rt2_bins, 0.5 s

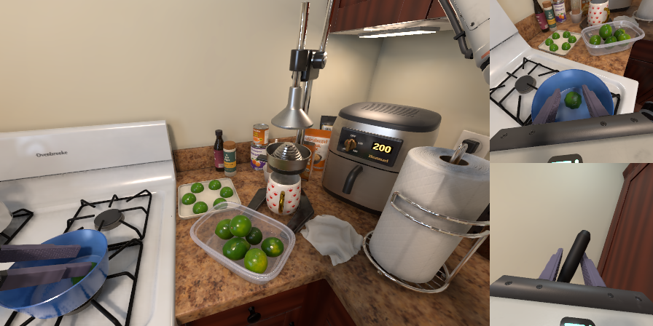R 779 -198 1609, 91 27 31, 22 -96 19, 44. L 429 343 1007, 58 -46 -67, -62 -78 0, 55. Base. Head 0 29. Camera 161 0 1378, 88 0 -48, 0 -100 0

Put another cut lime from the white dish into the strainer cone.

0 128 128 128 128 128 128 168 168 112 171 125 120 142 146 128 128 128 128 128
